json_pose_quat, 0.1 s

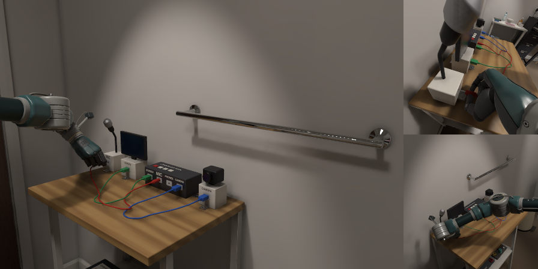R 663 -15 26, 41 -9 -91, -21 -98 1, 1, tips 18 35 106, 18 57 107, 6 45 63, -10 43 56, -22 42 51. Base. Camera -181 -1005 441, 83 52 -22, 53 -85 1
{"arm": {"position": [0.663, -0.015, 0.026], "rotation": [0.027, 0.971, -0.100, 0.213], "gripper": 0.001, "thumb": [0.018, 0.035, 0.106], "index": [0.018, 0.057, 0.107], "middle": [0.006, 0.045, 0.063], "ring": [-0.010, 0.043, 0.056], "little": [-0.022, 0.042, 0.051]}, "base": [0.000, 0.000, 0.000]}

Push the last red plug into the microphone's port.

{"arm": {"position": [0.670, -0.016, 0.026], "rotation": [0.027, 0.971, -0.101, 0.215], "gripper": 0.000, "thumb": [0.019, 0.038, 0.105], "index": [0.019, 0.053, 0.106], "middle": [0.006, 0.044, 0.063], "ring": [-0.010, 0.042, 0.056], "little": [-0.022, 0.041, 0.051]}}
